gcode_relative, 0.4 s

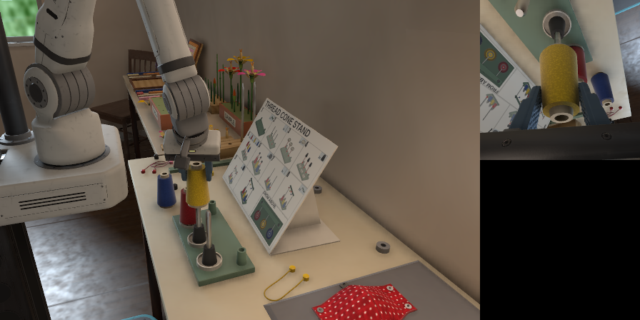R 319 -157 199, 14 40 -90, -94 34 0, 43. Base. Camera 156 -894 576, 31 86 -41, 94 -34 1

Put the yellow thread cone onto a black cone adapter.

G91 G1 X-0.3 Y0.3 Z-59.9 A0.0 B0.0 C0.0 S37.4
